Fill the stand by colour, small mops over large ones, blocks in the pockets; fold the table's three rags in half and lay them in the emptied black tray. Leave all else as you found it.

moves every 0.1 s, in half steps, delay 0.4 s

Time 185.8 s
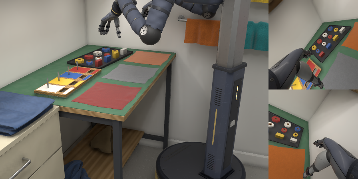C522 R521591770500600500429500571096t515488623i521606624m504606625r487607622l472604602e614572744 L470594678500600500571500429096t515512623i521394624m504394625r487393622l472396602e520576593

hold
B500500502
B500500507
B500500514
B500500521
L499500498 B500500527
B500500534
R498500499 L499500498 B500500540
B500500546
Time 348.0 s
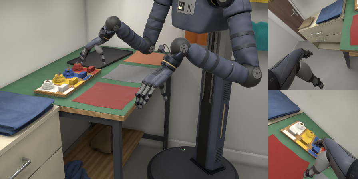C522 R451618624500600500403500523096t515488623i521606624m504606625r488607622l472604602e518609673 L519621518500600500589500545096t515512623i521394624m504394625r487393622l472396602e615604540

R505500453500490500500e488496480 B500500476
R505500453500490500500 L502498499 B499500477
R504500455500492500500 B499500477
R505498457498492501500 L504500499 B500500478
R505500459498490501500 L504500499500498500500 B500500478
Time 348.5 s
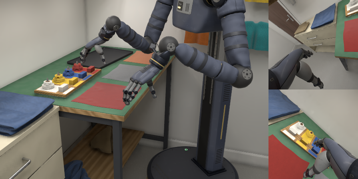C522 R451618624500600500403500523096t515488623i521606624m504606625r488607622l472604602e520608673 L507622526500600500593500536096t515512623i521394624m504394625r487393622l472396602e604604538

R505500459500490500500 B500500479
R505500459500492500500 L502500499 B500500480
R504500462500492500500 L503500497 B500500482
R504500462500492500500 L503500497 B500500482
R504498463500492500500 L503500497 B500500483
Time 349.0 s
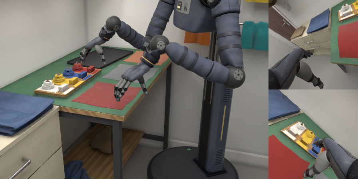C522 R451618624500600500403500523096t515488623i521606624m504606625r488607622l472604602e521607673 L500621532500600500596500529096t515512623i521394624m504394625r487393622l472396602e598604537

R503500468500494500500 L503500497500498500500 B500500484
R504500470498494501500 L503498497 B500500486
R504500472498494501500 L503498497 B500500487
R503500472500494500500 L503500497 B500500488
R501498475500494500500 L503500497500498500500 B500500489
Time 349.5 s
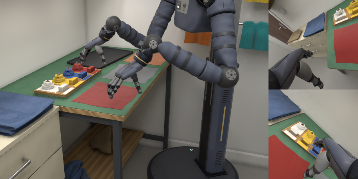C522 R451618622500600501403500523096t515488623i521606624m504606625r488607622l472604602e523606671 L493621538500600500597500523096t515512623i521394624m504394625r487393622l472396602e591604536

R502498479500494500500 L505500496 B500500491
R503500481500496500500 L505500496 B500500493
R503500482500496500500 L505500495 B500500494
R502500485e496496499 L505500495500498500500 B500500495
R501500489500498500500 L505500495
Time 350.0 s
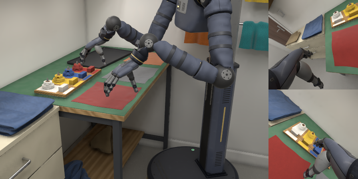C522 R451618621500600500402500522096t515488623i521606624m504606625r488607622l472604602e524605670 L490621541500600500598500520096t515512623i521394624m504394625r487393622l472396602e588603536

R500500492500498500500 L505500496
R502500491 L505500496500498500500
L503500497
R501500496 L501500498
hold
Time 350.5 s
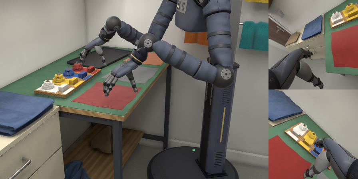C522 R451618620500600500402500520096t515488623i521606624m504606625r488607622l472604602e523604670 L490621541500600500598500519096t515512623i521394624m504394625r487393622l472396602e587603535

hold
hold
hold
hold
R500500500
hold
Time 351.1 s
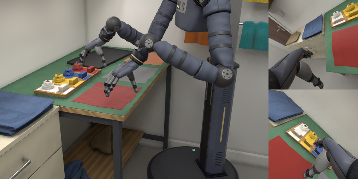C522 R452618618500600500402500520096t515488623i521606624m504606625r488607622l472604602e523604669 L491621540500600500598500520096t515512623i521394624m504394625r487393622l472396602e588603535

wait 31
R509504502t500513502i500489501m500493500r500493500l500495503 L492502508500506500500t500494501i500506501m500507500r500507500l500505503
R521508502t500519502i500484501m500488500r500488500l501491505e503506518 L485504519500512500500t500489501i500512501m500512500r500512500l500509505
R533514505i500486501m500488500l501491504e504508530 L475508528500516500500t500488501i500514501m500512500r500512500l501509504
R539518506t500512500i500487500m500488500r500490500l501491504e516512529 L467510536501522502500t500488500i500511500m500512500r500512500l501510504
R550522507500500500500t500512500i500488500m500488500r500489500l500493503 L461512544501526502500t500488500i500511500m500512500r500512500l500508503
R556524507501500502500t500506500i500489500m500488500r500489500l500490502 L458514549501528502500t500488500i500511500m500512500r500512500l500510502
R560526508t500504500i500495500m500489500r500489500l500488501 L458514549501530502500t500493500i500506500r500507500l500506501
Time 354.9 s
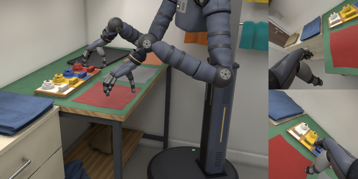C522 R456620619500600500402500520073t515505625i521591625m504595625r488596622l472596607e524605673 L487622544500600500599500513081t515502624i521406626m504405625r487404622l472404607e585603535

R560526508t500503500i500498500m500495500r500495500l500494500 L457512547500530500500t500489499i500504499m500502499r500505500l500506500
R552526508500502500500i500499500m500496500r500495500l500498499 L455512548500530500500t500499500i500503500m500503500r500503500l500501500
R543526506i500497500m500499500r500497500l500499500 L455514548501530502500t500497500i500503500m500504500r500504500l500503500
R534526503t501508498i500494499m500497499 L459514545501528502500t501487498i500509499m500505499l500503500
R525528501501500502500t500501500i500501500m500499500l500499500 L464514541501528502500t500498500i500501500m500502500l500501500
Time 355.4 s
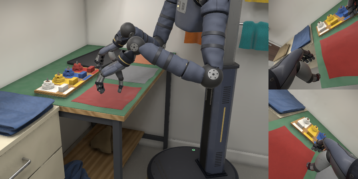C522 R469625620499600500402499520049t515514625i521577625m504579625r488581622l473581610e533609677 L477626555499600500599501489053t515488624i521419626m504419625r488419622l473416610e576603536

R517528501t500498500e513504517 L474514532501524502500t500491499i500505500m500503500l500501500
R511530503 L481514522501518502500t499506501i500497501m500500501
R507532502t500498500i500501500m500501500 L484522517501510502500
R502534499 L485530515
R500530500 L493538510m500499500
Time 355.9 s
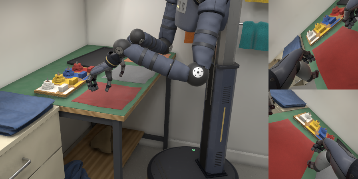C522 R479633621498600500402498521041t515520624i521575625m504576625r488578622l473579609e543612682 L466630568499600500593501462039t515478624i521426625m504424625r488423622l472420610e563602538

R500526500 L497540505500500500500
R500518500 L500536500
R500512500 L500530500
R500510500 L500522500
R500510500 L500516500
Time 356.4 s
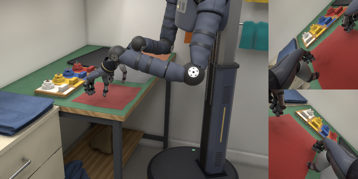C522 R480641621498600501402498521045t515517624i521577625m504577625r488578622l473579609e545612684 L463638572498600500590502456044t515482624i521424626m504424625r488423622l472420610e560603540

R500510500 L500512500
R501510502 L501512502
R501508502 L501512502
R500508500 L500510500
L500506500
